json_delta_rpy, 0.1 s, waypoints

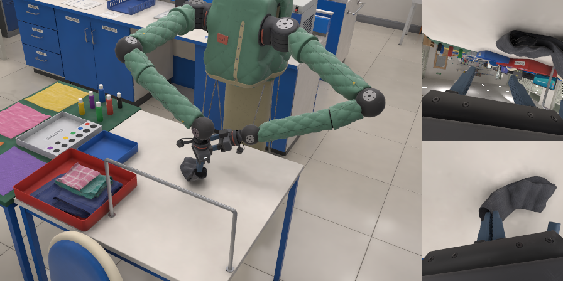R 757 189 103, -6 -9 -99, -68 -73 10, 3. L 592 124 103, 34 -87 -36, 93 37 -1, 69. Base. Camera 2056 917 1242, -74 -39 -56, -49 87 4

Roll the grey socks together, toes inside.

{"right": {"position": {"x": -2.2, "y": -7.2, "z": 27.5}, "rotation": {"roll": 1.8, "pitch": -1.2, "yaw": -1.0}, "grip": 0.00}, "left": {"position": {"x": 1.1, "y": 0.5, "z": 1.4}, "rotation": {"roll": -0.3, "pitch": 0.4, "yaw": 0.2}}, "base": {"forward": 0.0, "left": 0.0, "turn_left": -0.1}}
